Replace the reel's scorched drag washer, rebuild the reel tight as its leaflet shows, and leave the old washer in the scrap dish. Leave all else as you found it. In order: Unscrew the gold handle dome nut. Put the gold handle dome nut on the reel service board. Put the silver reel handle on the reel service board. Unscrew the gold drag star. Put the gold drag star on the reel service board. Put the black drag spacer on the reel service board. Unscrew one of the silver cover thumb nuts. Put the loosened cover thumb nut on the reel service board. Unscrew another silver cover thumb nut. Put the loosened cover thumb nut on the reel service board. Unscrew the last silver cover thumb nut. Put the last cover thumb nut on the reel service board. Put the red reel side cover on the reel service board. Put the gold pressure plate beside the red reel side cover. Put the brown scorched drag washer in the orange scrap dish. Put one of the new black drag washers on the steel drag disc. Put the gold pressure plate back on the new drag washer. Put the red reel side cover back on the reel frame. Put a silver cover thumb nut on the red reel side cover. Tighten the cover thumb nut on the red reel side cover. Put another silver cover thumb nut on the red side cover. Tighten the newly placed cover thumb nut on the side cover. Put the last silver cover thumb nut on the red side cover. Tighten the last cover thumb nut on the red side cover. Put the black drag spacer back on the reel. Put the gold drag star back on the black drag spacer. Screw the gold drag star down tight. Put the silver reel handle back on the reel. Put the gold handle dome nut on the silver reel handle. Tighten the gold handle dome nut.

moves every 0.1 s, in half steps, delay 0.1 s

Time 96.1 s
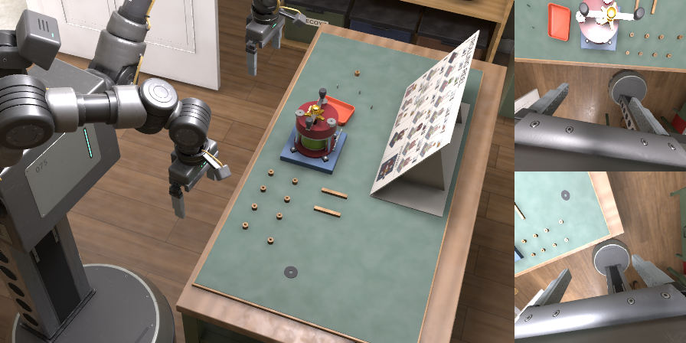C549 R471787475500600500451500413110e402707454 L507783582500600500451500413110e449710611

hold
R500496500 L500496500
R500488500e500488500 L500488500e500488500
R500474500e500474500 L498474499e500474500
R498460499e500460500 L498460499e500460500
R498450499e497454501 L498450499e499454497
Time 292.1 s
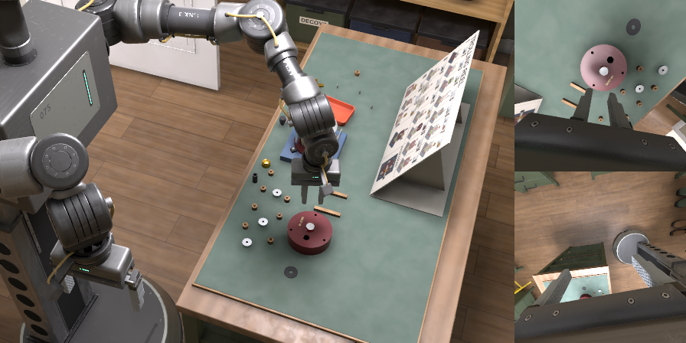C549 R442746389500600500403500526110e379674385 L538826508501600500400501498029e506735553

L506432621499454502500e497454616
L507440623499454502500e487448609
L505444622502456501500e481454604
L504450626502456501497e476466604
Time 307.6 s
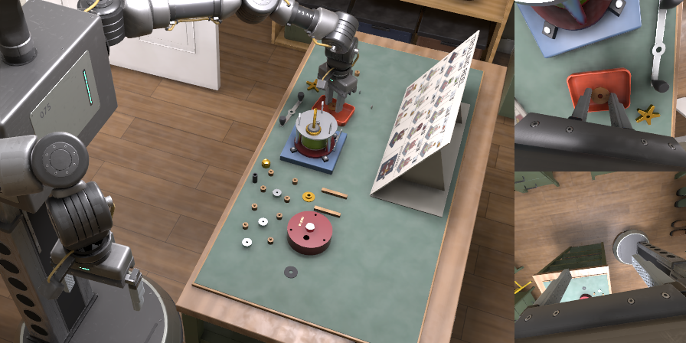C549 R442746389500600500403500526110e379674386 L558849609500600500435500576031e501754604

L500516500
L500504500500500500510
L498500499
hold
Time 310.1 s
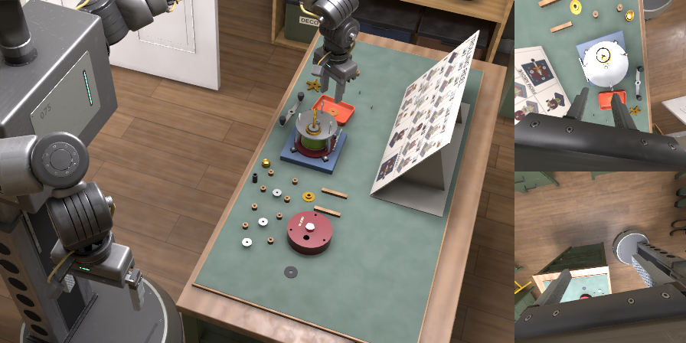C549 R442746389500600500403500526110e379674386 L549806571500600500435500576041e499721601

L469484372e517478428
L468490369e517488424
L468498369e517494415
L465504370e511488408
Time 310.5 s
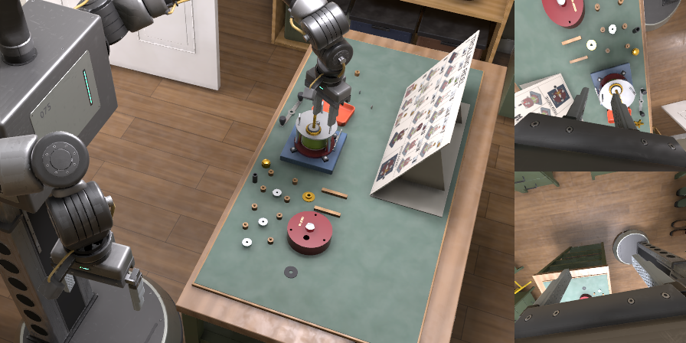C549 R442746389500600500403500526110e379674386 L544803549500600500435500576041e502718590

L467512371e508490401
L469516372
L469524372
L470532374
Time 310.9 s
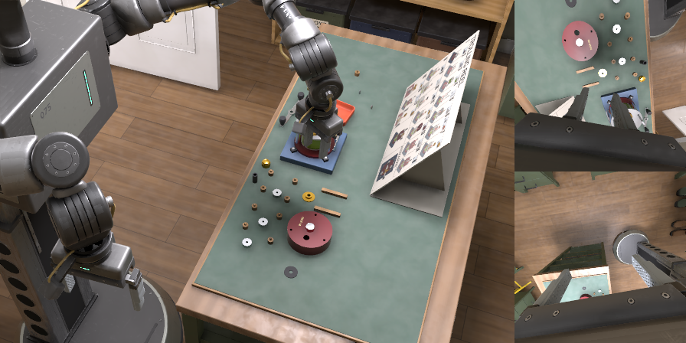C549 R442746389500600500403500526110e379674386 L537805523500600500435500576041e504717570

L469542376
L470550379
L472560384
L473570389
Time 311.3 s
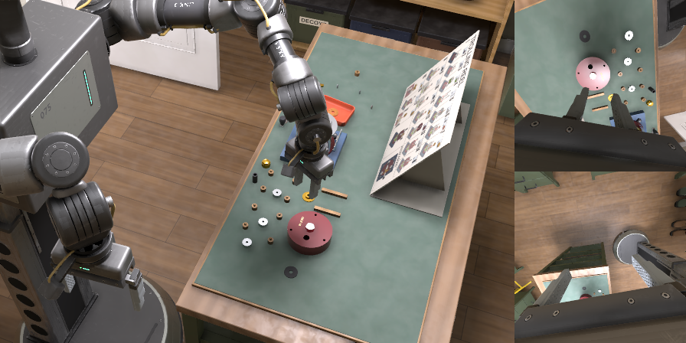C549 R442746389500600500403500526110e379674386 L531813498500600500435500576041e503724549

L476584402
L479596414
L484602437
L491598458
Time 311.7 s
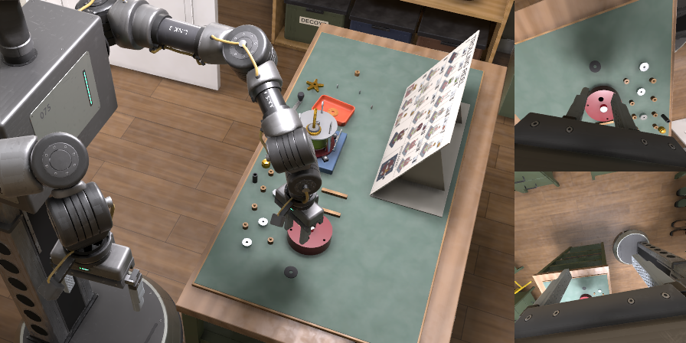C549 R442746389500600500403500526110e379674386 L526829477500600500435500576041e498738527

L496578480
L499556493
L500528500
hold
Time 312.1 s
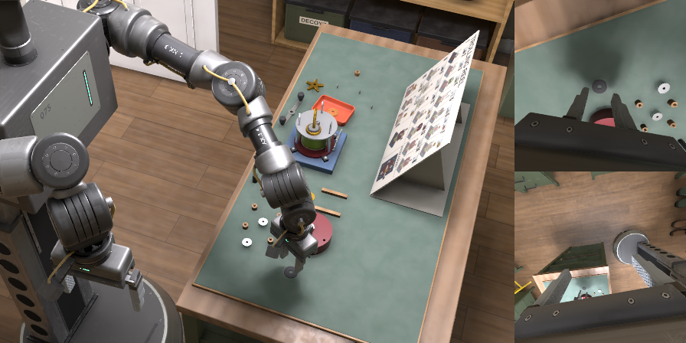C549 R442746389500600500403500526110e379674386 L525845471500600500435500576041e493751518

L502500501
hold
hold
L500520500
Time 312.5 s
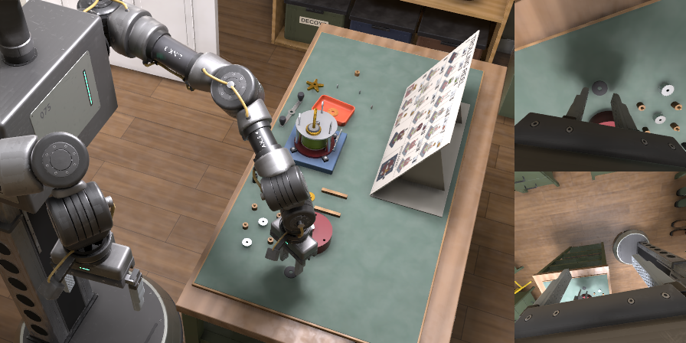C549 R442746389500600500403500526110e379674386 L525847471500600500435500576041e492752518

L500538500
L500542500
L500530500
L500516500
